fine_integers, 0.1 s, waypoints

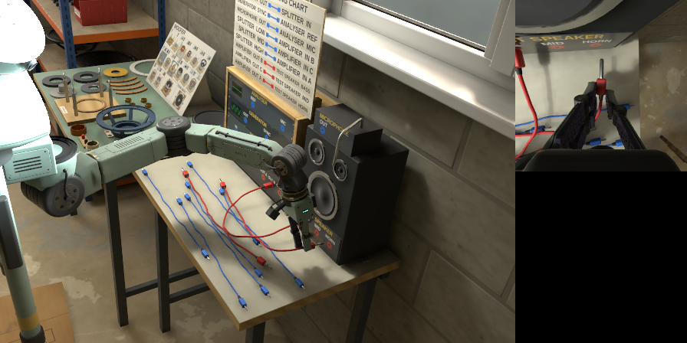R 784 -282 74, 18 -20 -96, -12 -98 18, 14. Base. Camera 69 -1115 954, 47 71 -52, 86 -51 7
78350,-28163,7367,29305,-1462,2905,1376,0,0,0

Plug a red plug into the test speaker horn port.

78980,-28392,6567,29310,92,3052,0,6,-16,2
